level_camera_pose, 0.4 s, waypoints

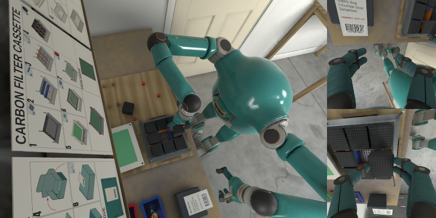R 174 896 308, -5 100 -8, 95 7 29, 49, tips 0 -33 145, 12 33 146, -12 33 147. L 332 818 55, -13 94 30, -28 -33 90, 67, tips 0 43 145, 12 -42 147, -12 -42 147. Base. Camera 1004, 10 91 41, 99 -11 0
R544724327495600492595507529049t500500500i500500500m500500500 L583704264487594530472467590067t500500500i500500500m500500500 B500500500

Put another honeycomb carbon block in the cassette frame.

R544725327495600492595507530034t500513497i500489498m500489498 L583705264487594531472467590067t500500501
